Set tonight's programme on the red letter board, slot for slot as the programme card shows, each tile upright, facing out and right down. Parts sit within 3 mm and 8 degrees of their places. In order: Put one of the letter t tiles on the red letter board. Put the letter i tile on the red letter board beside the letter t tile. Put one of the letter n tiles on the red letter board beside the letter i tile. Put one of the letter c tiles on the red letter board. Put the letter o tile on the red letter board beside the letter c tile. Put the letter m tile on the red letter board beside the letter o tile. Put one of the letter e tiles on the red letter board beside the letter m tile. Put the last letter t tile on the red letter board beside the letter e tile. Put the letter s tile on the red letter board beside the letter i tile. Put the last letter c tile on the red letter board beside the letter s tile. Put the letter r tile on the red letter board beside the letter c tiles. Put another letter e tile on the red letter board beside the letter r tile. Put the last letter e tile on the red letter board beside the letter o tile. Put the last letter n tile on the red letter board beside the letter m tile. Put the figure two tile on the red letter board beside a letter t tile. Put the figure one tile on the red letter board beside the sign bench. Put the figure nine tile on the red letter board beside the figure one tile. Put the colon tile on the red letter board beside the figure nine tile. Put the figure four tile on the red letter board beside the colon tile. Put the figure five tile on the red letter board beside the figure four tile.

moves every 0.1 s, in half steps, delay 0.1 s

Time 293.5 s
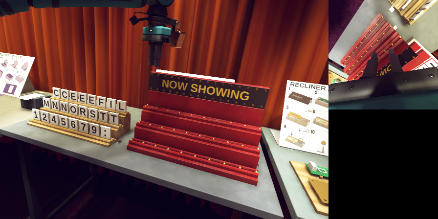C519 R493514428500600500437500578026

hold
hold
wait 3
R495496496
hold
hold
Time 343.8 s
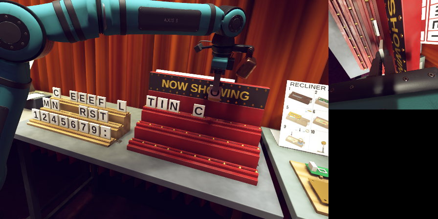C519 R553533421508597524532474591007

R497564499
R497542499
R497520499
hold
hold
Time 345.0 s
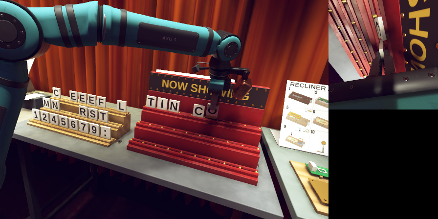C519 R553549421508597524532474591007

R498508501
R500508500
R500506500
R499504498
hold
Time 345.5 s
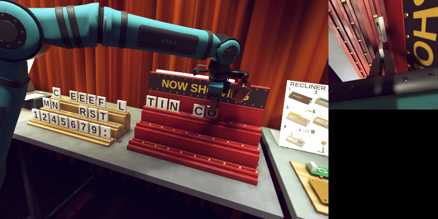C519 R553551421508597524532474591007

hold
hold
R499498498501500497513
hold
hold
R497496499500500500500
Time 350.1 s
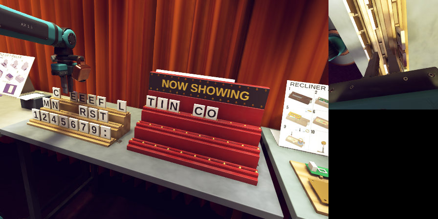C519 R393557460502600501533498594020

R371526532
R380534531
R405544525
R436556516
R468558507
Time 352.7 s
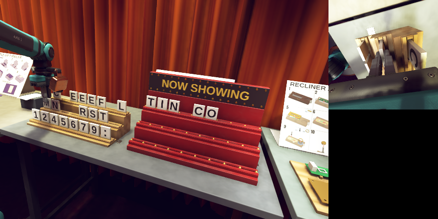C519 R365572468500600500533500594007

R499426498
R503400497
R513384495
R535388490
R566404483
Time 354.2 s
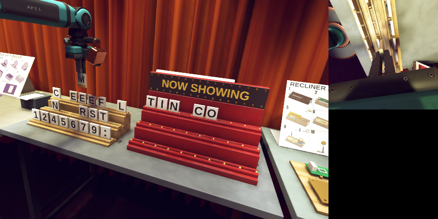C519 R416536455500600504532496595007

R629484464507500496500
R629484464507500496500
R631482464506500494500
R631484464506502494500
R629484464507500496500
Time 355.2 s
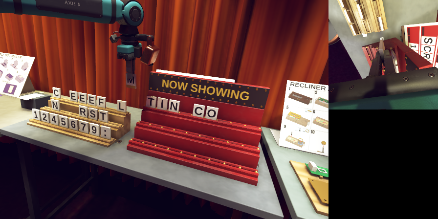C519 R473529440505599515532484593007

R629484464507500495500
R629484464507500495500
R629484464507500496500
R627484465
R627484465505500496500
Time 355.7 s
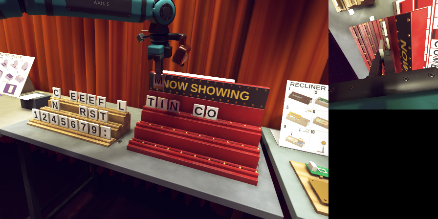C519 R502526433507598520532479592007

R627484465
R628482465506502498500
R628482465
R628482467503500497500
R626484467503500497500
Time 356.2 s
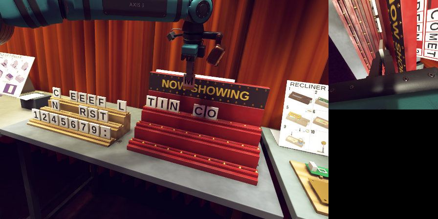C519 R530523425508597523532475592007

R626488467
R626496467
R619514470
R603538473
R574566481
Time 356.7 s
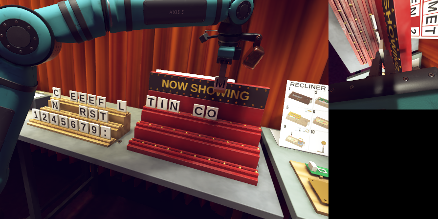C519 R558523419509597524532474591007

R540590488
R513600495
R499594498
R497574497
R497550497
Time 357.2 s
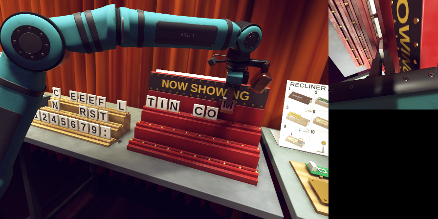C519 R565543417509597524532474591007

R497528499
R497510499
hold
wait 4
R495496498
hold
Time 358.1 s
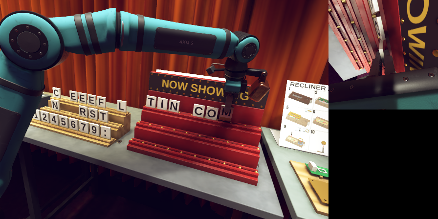C519 R565548417509597524532474591007

hold
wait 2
R499498498
R499502498
R499506498501500502500
R499510498
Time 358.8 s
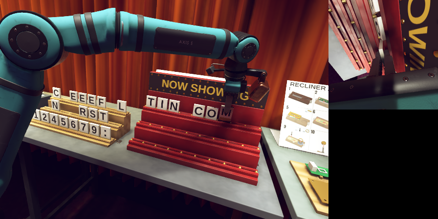C519 R565548417509597524532474591007

R499510498
R497510499
R497508499
R497508499
hold
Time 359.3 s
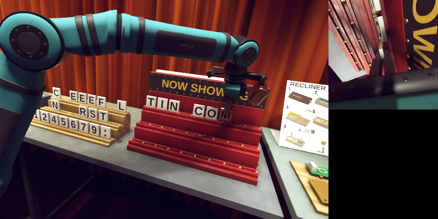C519 R565551417508597525532474591007

R500502500
hold
hold
R497498499501500497513
hold
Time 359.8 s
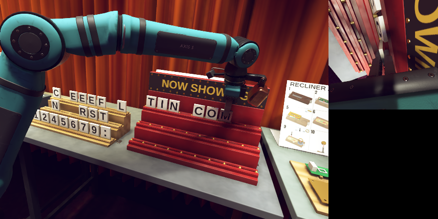C519 R565552417508597524532475591007

hold
hold
R499494503504500499500
R501492508509500497500
R503490514515500495500
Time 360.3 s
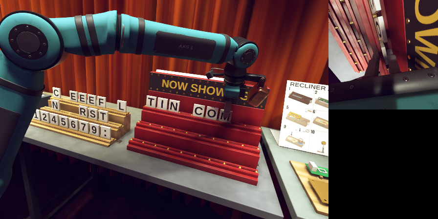C519 R565552417509596526532473591020

R503488516517500494500
R503490514517500494500
R501492510513500495500
R499488503
R496478495
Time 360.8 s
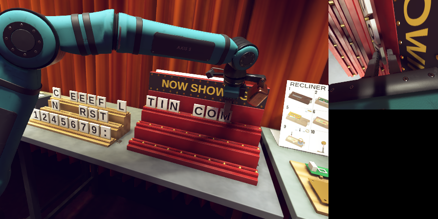C519 R566551421512592536530462587020

R489458487
R478436478
R451428481
R420434494
R392456512
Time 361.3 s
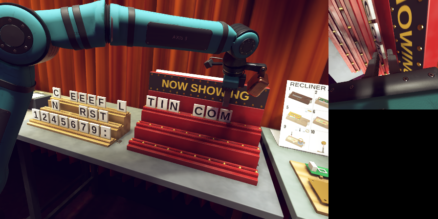C519 R562540418512592537530461587020

R378478525496500501500
R372494534494500502500
R372504540492500503500
R372508540491500503500
R372510540489500504500
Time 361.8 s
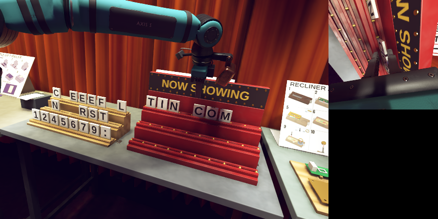C519 R535537425512593534531464588020

R371512543487500505500
R371512543487500505500
R373512542486498507500
R372510540486498507500
R373510542486500507500
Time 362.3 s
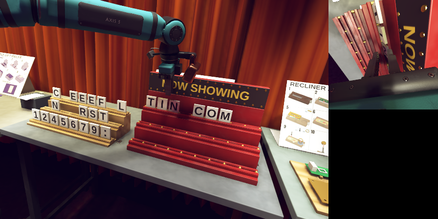C519 R510540433509596525532473591020

R371510542485500505500
R371510542485500505500
R373510542485500505500
R373512542486500507500
R372512540486500507500
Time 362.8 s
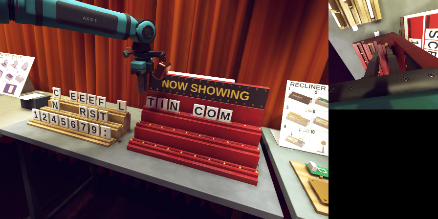C519 R480543444505599512533487594020

R373512542487500506500
R373512542489498506500
R371510543491498505500
R371510543491500505500
R371514542493500504500
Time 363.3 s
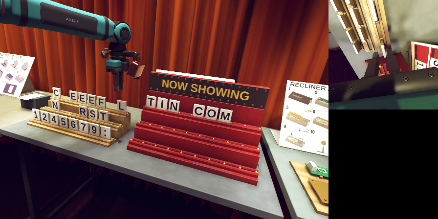C519 R452547453502600503532497595020

R373516544
R378522540499500503500
R388530537
R411544531
R443556520
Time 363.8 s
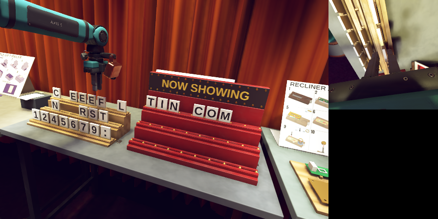C519 R426552462501600500533500594020

R472556510
R490546501
R496528499
hold
hold
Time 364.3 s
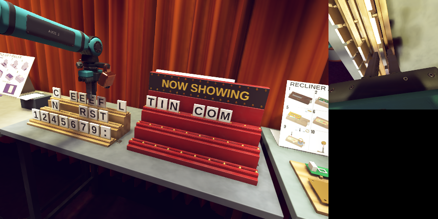C519 R421562464500600500533500594020

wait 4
R499500498
hold
hold
hold
R499498498500500500480
hold
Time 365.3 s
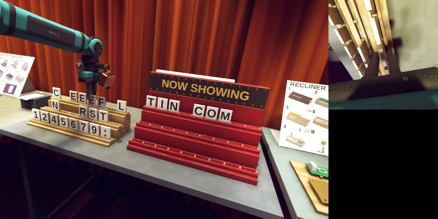C519 R421563464500600500533500594020

hold
hold
R499496498
R499484498
R499468498
R499436498
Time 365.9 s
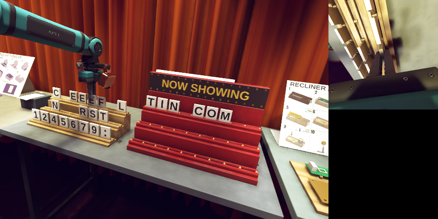C519 R421562464500600500533500594007

R501408497
R509388495
R523384492
R553398482
R583418471
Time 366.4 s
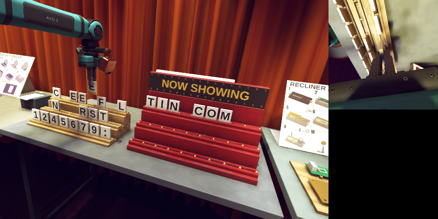C519 R422543464500600501533499594007

R610442462
R622460460501500497500
R627476458503500497500
R629482456505500496500
R630486455505500496500
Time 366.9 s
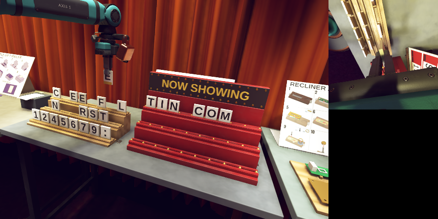C519 R444531457500600502533499595007

R630486455507500495500
R630486453507500495500
R630486453509500495500
R630488453509500495500
R628488454509500495500
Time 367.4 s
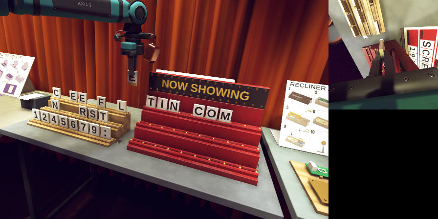C519 R473528447501600507532493594007

R628486454509500495500
R628486454509500495500
R629486452509500495500
R627486452509500495500
R628486454509500495500
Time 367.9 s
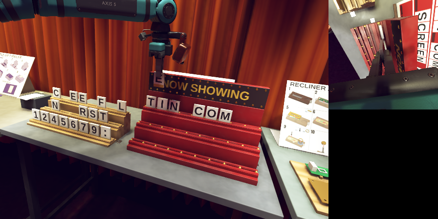C519 R501525438504599514532486594007

R628488454509502495500
R628488454509502497500
R626486455508500497500
R626486454507500495500
R627486456505500496500
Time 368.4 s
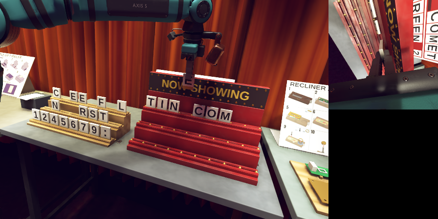C519 R530523428506598521532478592007

R626486455505500496500
R627488456
R627494457504500499500
R625504457
R614526461
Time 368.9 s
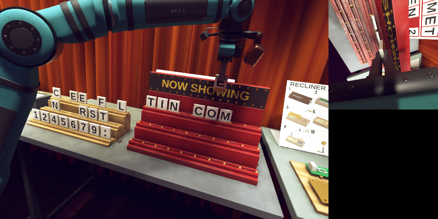C519 R558520419508597524531475592007

R595550469
R561580479
R530600490
R507600496
R499588496
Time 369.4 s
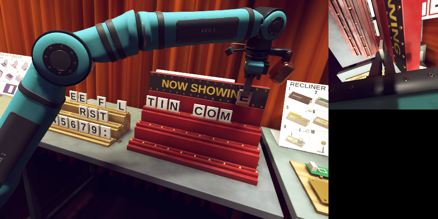C519 R577533413507597525531474591007

R497562497
R497540497
R497520499
hold
hold
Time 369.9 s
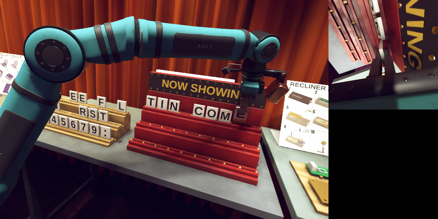C519 R577547413508597524531474591007

hold
hold
hold
R497496499
R497494499
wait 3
R497498497
R497502497
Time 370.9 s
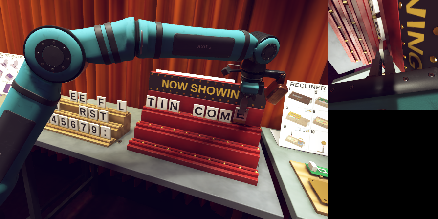C519 R577547413508597524531474591007

R497504497
R497508499
R499508498
R497510499
R497510499
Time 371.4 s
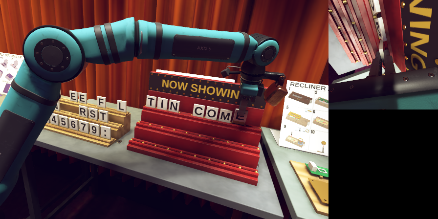C519 R577549413508597524531474591007

R497508499
R497506499
hold
hold
hold
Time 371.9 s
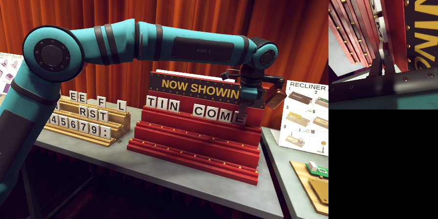C519 R577552413508597524531474591007

R497496499499500498513
hold
hold
R499498498
R500498500502500499500
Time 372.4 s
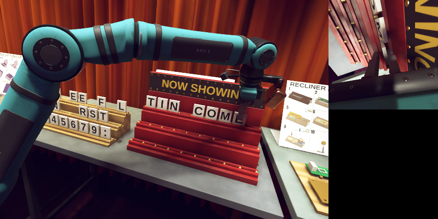C519 R577552413509597524531474592020

R502494506508500497500
R502490512513500495500
R503488514517500494500
R503490514517500494500
R502492512515500495500
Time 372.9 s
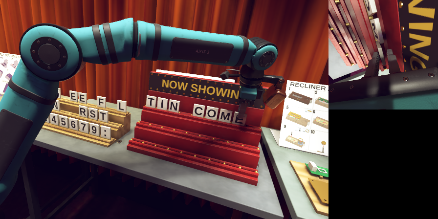C519 R578551415511594531530467589020

R501492508511500496500
R497482499
R492470490
R479450482
R464436481
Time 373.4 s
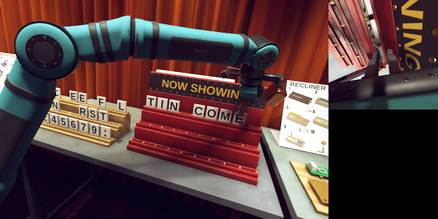C519 R578548416513592537530461587020

R430436488
R398450499498500501500
R375468513496500501500
R367484520494500502500
R369496524491500503500
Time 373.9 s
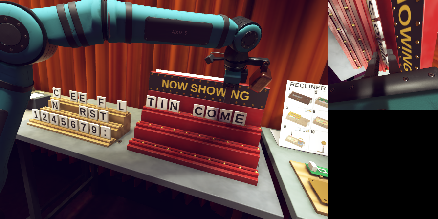C519 R560537415513592536530462588020

R367500524489500504500
R367500526487500505500
R365502527486500507500
R366502527486500507500
R366502527483500506500
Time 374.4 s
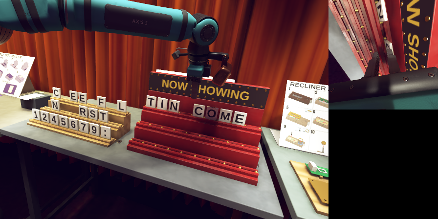C519 R531538421510596527531471590020

R366502528483500506500
R366502528481500507500
R367502527484500508500
R368502527484498508500
R367502525484498508500
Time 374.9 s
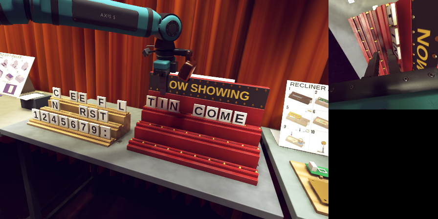C519 R502539428506599515533484593020

R366502528485500505500
R366502527485500505500
R366502527487500505500
R367502527489500506500
R368506528493500504500
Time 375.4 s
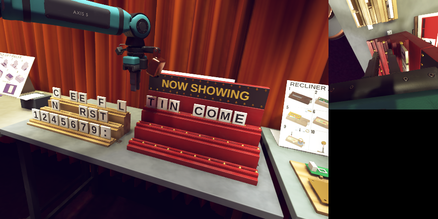C519 R473540434502600503533497594020

R368514529
R372526527499500503500
R388548524499500503500
R409572519
R444596511
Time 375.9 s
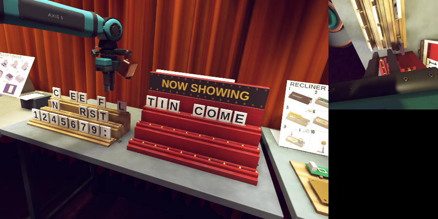C519 R446547440501600500533500594020

R472610505
R492604501
R497588499
R499562498
R499540498
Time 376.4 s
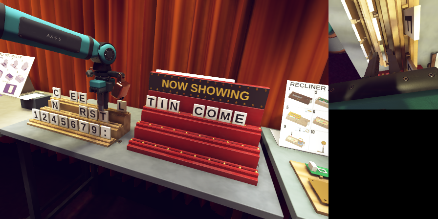C519 R441568441500600500533500595020

R499520498
hold
hold
hold
R497498499500500500480
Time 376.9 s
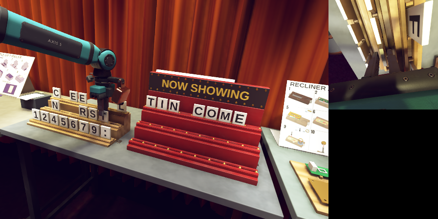C519 R441572441500600500533500595020

hold
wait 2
R499496498
R499484498
R502466499
R506436498
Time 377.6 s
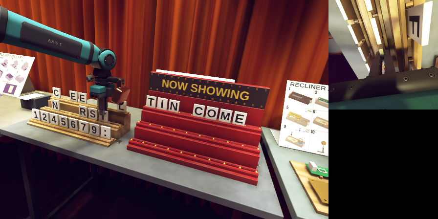C519 R441572441500600500533500595007

R517412494
R545402489
R576408482
R604426477502500499500
R620442473
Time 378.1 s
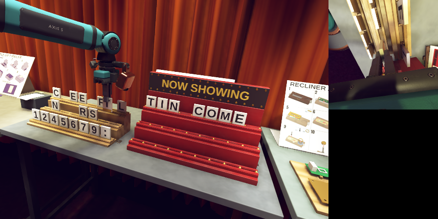C519 R448555440500600500533500595007

R629454470503500497500
R633462469505500496500
R632466467507500495500
R632466467507500495500
R632466467509500495500
